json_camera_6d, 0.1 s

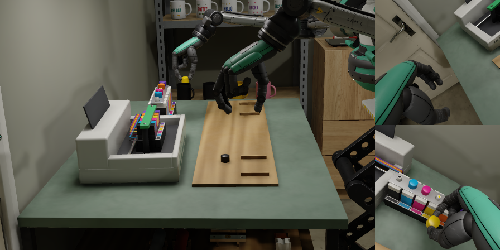R -10 -163 1798, 5 100 5, -100 4 7, 9, tips 16 29 124, 17 62 125, 6 45 63, -10 42 56, -22 42 51. L 111 -38 1067, 5 96 29, 99 -2 -10, 43, tips 15 -18 125, 24 -76 125, 6 -76 125, -10 -40 66, -21 -39 59. Base. Camera 528, -4 -96 -29
{"right": {"position": [-0.010, -0.163, 1.798], "rotation": [-0.063, 0.049, -0.997, -0.997, 0.044, 0.065], "gripper": 0.009, "thumb": [0.016, 0.029, 0.124], "index": [0.017, 0.062, 0.125], "middle": [0.006, 0.045, 0.063], "ring": [-0.010, 0.042, 0.056], "little": [-0.022, 0.042, 0.051]}, "left": {"position": [0.111, -0.038, 1.067], "rotation": [0.091, -0.293, 0.952, 0.995, -0.017, -0.101], "gripper": 0.043, "thumb": [0.015, -0.018, 0.125], "index": [0.024, -0.076, 0.125], "middle": [0.006, -0.076, 0.125], "ring": [-0.010, -0.040, 0.066], "little": [-0.021, -0.039, 0.059]}, "base": [0.000, 0.000, 0.000]}

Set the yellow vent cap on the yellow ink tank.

{"right": {"position": [-0.059, -0.175, 1.795], "rotation": [-0.070, 0.057, -0.996, -0.997, 0.037, 0.073], "gripper": 0.000, "thumb": [0.018, 0.045, 0.119], "index": [0.019, 0.046, 0.120], "middle": [0.006, 0.045, 0.063], "ring": [-0.010, 0.043, 0.056], "little": [-0.022, 0.042, 0.051]}, "left": {"position": [0.111, -0.038, 1.067], "rotation": [0.092, -0.293, 0.952, 0.995, -0.018, -0.101], "gripper": 0.043, "thumb": [0.015, -0.018, 0.125], "index": [0.023, -0.075, 0.125], "middle": [0.006, -0.076, 0.125], "ring": [-0.010, -0.040, 0.066], "little": [-0.021, -0.039, 0.059]}, "base": [0.000, 0.000, 0.000]}
